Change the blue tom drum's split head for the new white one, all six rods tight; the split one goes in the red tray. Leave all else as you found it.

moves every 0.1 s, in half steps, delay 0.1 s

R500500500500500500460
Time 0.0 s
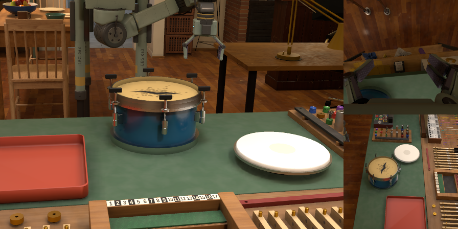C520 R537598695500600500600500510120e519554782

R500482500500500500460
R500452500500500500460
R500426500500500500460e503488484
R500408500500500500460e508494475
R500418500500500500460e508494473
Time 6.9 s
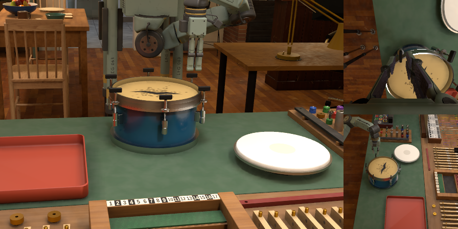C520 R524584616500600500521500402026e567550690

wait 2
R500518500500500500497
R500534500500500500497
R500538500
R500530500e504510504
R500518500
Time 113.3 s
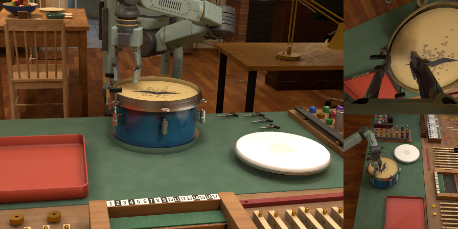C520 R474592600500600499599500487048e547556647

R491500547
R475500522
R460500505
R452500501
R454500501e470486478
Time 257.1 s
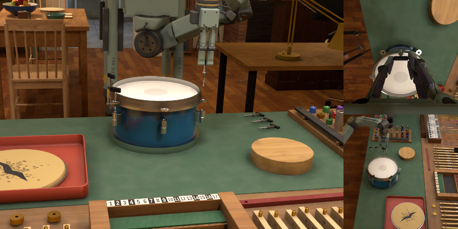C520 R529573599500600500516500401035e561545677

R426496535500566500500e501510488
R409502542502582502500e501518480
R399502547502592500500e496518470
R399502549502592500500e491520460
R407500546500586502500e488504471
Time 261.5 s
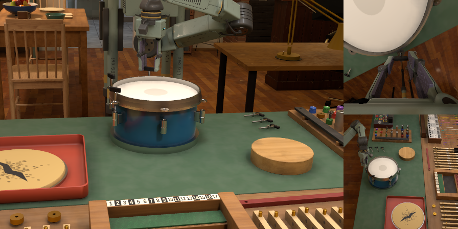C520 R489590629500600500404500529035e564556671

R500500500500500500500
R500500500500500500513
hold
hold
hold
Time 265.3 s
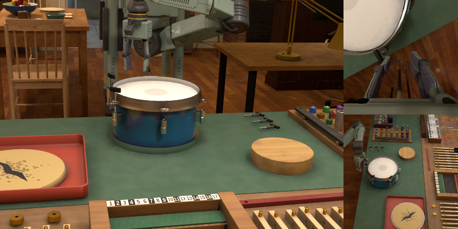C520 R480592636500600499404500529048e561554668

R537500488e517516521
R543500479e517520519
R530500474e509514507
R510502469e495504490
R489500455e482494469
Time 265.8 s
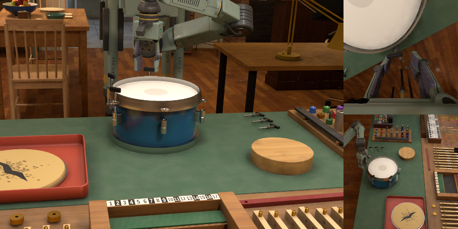C520 R487592631500600500404499529048e564557670

R480500445e475490460
R474500464e476488466
R469500492
R461500513
R455500521
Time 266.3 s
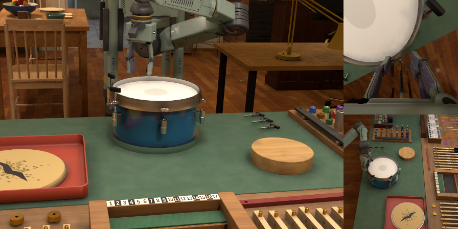C520 R480592624500600500404500529049e559554662

R470500524
R492500529e503492510
R511500545e518498529
R522500557e527506538
R529500538e524512534
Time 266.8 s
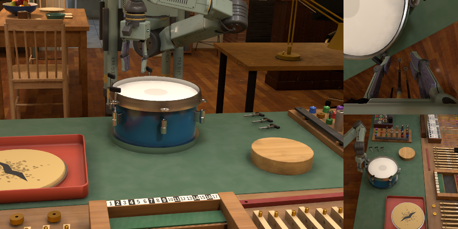C520 R478592634500600500404500529048e560553666

R533500508
R539500487
R543500481
R528500476
R510500473e498500496
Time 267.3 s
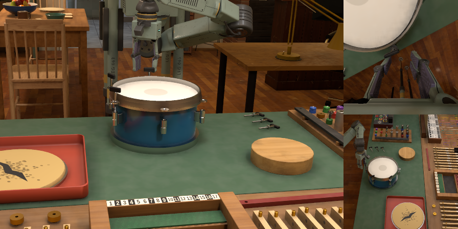C520 R487592633499600500404499529048e565558670

R499500482
hold
R500500498
hold
R498500494
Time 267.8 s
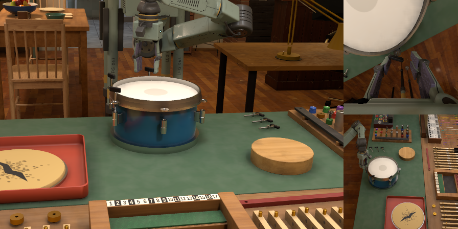C520 R487592630500600500404500529048e564558670

R490500473
R481500451
R473500462
R469500492e481484479
R461500513e481480483
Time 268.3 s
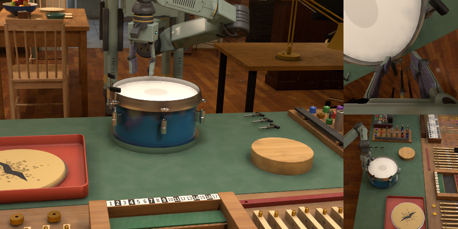C520 R482592624500600500404500529049e560556663

R455500519e481482481
R470500524e489488493
R492500531
R513500545
R522500555
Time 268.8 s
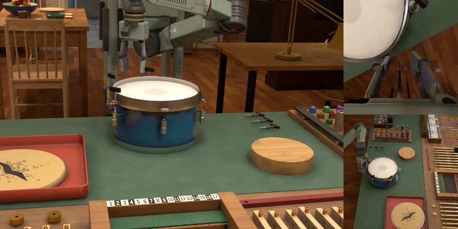C520 R477592631500600500404500529048e559554663

R528500536e524510534
R533500510e518510527
R539500489e518512525
R543500481e516504531
R530500476e506488526
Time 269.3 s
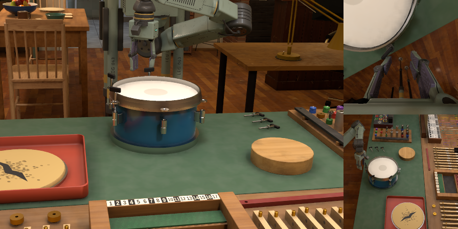C520 R486592634500600500404500529048e564556671

R510500473e495478510
R503492478e494482502
R507482486
R509468491500498500500
R512458495500492500497
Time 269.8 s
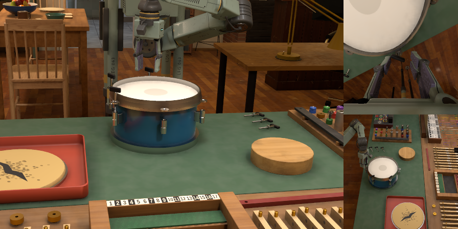C520 R488589629500600500404500528048e564553673

R525466490500470498500e500474526
R545480485500446498500e505470546
R563494478500426500500e510474559
R574498473498412500500e508474564
R582500471500402500500e502472562
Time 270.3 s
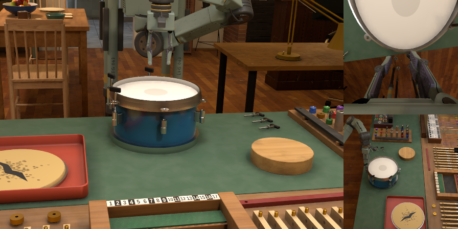C520 R501584625500600500403500477045e565546684

R584498470500400500500e507494542
R582500469500400498500e506498530
R582502469500400498500e504496526
R582500469500400498500e505502518
R582500471498402498500e503500516
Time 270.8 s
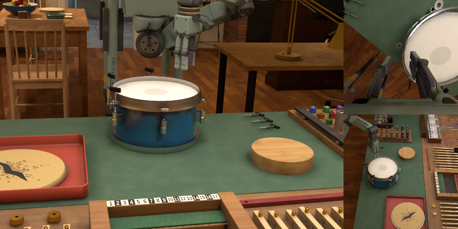C520 R523584617500600501458500409045e566545692

R584500468498400498500e503502510
R584502470500400498500e504506506
R591510476500408500500e503504508
R599520483500416500500e501498518
R606534499500436498500e508508528
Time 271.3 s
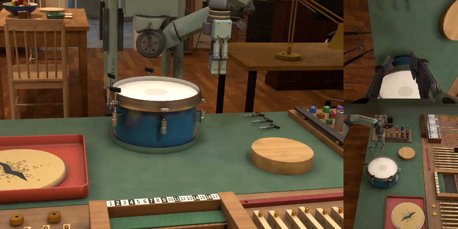C520 R546586610499600501542501409045e567545695

R603546511498462498500e516522533
R600556521498484498500e521534539
R598560528e521540539
R594562530500498500500e516536535
R592562528
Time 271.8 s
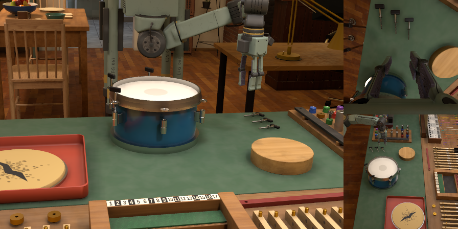C520 R573600615499600500558500418045e571554704

R594564528500498498500
R588568526e513540521
R570576521e511538517
R547580513e511540511
R522568507e509534507
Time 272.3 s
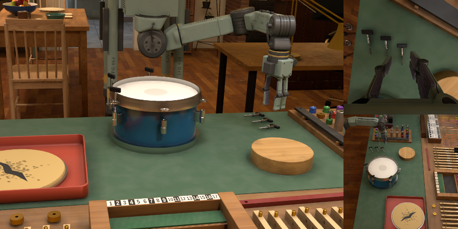C520 R593619621500600500558500419045e575565709

R508548501e504522506
R500524500
hold
hold
hold
hold
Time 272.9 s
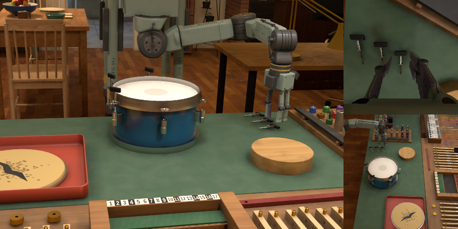C520 R594626621500600500558500419045e575568710

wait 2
R500516500500498500500
R498532500
R498538500500498500500
R500530500
R500518500
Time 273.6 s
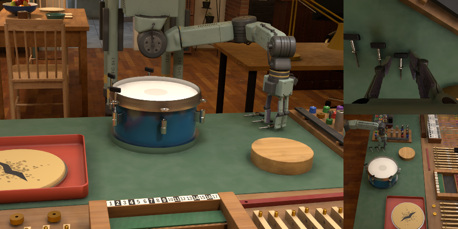C520 R593632621500600500559500420045e576571710

hold
hold
R500500500500500500487
hold
hold
hold
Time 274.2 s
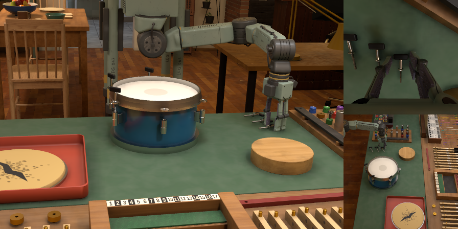C520 R593633621500600500560500420037e576572710

R500494500
R496472498
R490450495500502500500e495472492
R469442486500510500500e493464488
R446446475500518500500e493466482
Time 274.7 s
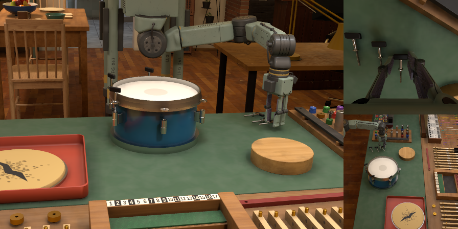C520 R592626620500600500559500419035e575567709

R422452465500524500500e494474472
R409454458500528502500e494476462
R401454454500530502500e493478454
R403456456502530500500e491478451
R403458456500530500500e489478449
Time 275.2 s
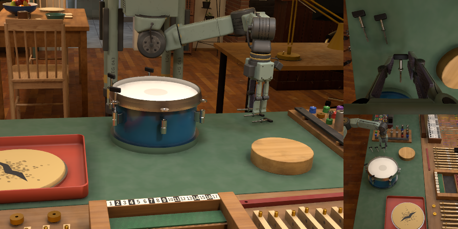C520 R570613611500600500538500407035e573560699

R411464462500526502500e487480451
R422472469500518502500e487484459
R436482478500512500500e490488467
R449490485e492492474
R461490491e495494482
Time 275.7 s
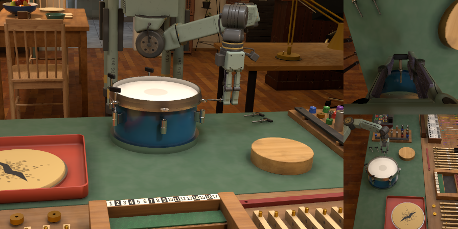C520 R549606602501600500520500402035e570556689

R478480493e493490490
R492468497e494486498
R496460500e492482499
R492456499500500502500e492480497
R486454497
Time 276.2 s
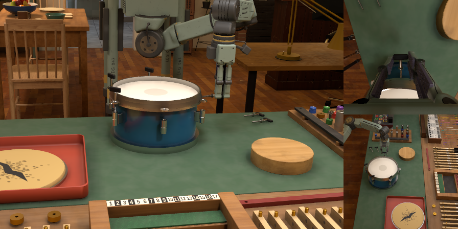C520 R544599601500600500520500402036e568552687

R480456495
R474460494
R470466494
R465470492e485478485
R463476492
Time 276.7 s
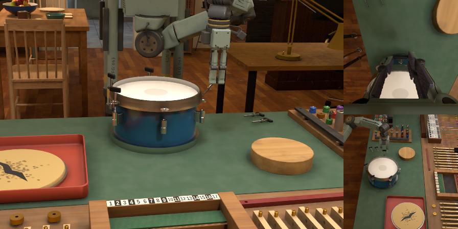C520 R538588600500600500520500402036e565547683

R465484492
R470490494
R474496494
R482498497
R490500499
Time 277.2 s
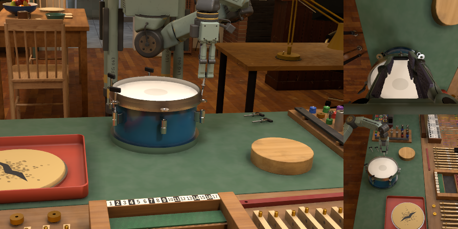C520 R530585598500600500520500402035e563545680

hold
hold
hold
R504476502e492486503
R510452501e488478503
